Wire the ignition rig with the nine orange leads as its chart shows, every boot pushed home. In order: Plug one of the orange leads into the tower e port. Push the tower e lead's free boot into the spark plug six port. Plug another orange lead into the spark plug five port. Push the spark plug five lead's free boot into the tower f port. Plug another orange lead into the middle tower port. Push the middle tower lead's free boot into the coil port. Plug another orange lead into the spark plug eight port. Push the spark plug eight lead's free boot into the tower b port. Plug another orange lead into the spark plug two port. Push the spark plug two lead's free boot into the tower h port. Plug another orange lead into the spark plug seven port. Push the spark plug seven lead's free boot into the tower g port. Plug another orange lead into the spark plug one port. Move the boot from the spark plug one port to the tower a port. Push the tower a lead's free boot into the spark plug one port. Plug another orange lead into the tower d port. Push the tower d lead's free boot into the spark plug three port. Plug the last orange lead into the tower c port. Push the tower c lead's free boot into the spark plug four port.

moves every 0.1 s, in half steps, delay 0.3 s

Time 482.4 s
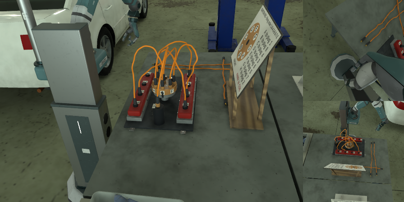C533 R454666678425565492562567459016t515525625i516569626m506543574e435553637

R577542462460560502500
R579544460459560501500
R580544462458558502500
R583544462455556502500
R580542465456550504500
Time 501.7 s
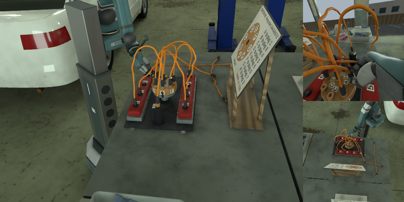C533 R492667565567572483472504404001t508535623i517558625m507545563e448548630

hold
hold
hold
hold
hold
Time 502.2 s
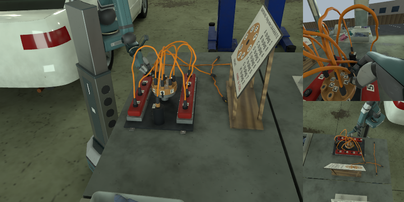C533 R492667565567572483472504404001t508535623i517558625m507545563e448548630

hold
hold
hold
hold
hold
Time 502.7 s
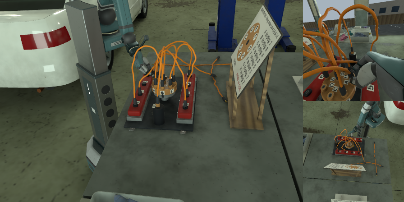C533 R492667565567572483472504404001t507535623i517558625m507545563e448548630

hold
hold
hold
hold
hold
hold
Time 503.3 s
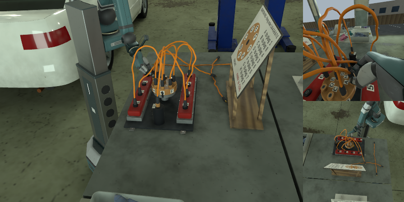C533 R492667565567572483472504404001t507535623i517558625m507545563e448548630

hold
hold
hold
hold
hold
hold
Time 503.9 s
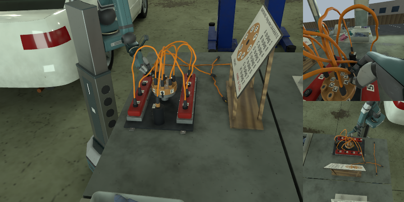C533 R492667565567572483472504404001t507535623i517558625m507545563e448548630

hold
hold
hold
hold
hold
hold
